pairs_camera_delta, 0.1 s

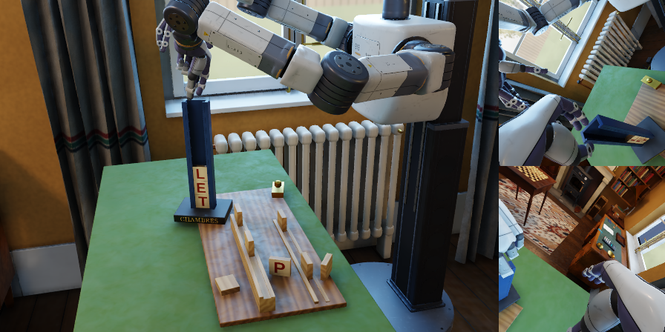R -160 -305 1232, 3 92 39, -98 11 -18, 96, tips 15 -12 123, 21 106 124, 4 106 125, -13 107 122, -28 104 102. L -127 -170 1105, -22 86 46, -20 42 -89, 26, tips 15 -26 124, 23 -68 126, 6 -67 126, -10 -41 61, -22 -40 55. Camera 607, -3 -92 -39

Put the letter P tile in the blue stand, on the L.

R: position x=+0 y=+0 z=-1 | L: position x=-1 y=+15 z=-18 rotation rx=+0.0 ry=+0.5 rz=+0.2 grip=-1 thumb thumb_x=+0 thumb_y=+0 thumb_z=+0 index index_x=+0 index_y=+0 index_z=+0 middle middle_x=+0 middle_y=-1 middle_z=+0 ring ring_x=+0 ring_y=+0 ring_z=+1 little little_x=+1 little_y=+1 little_z=+3
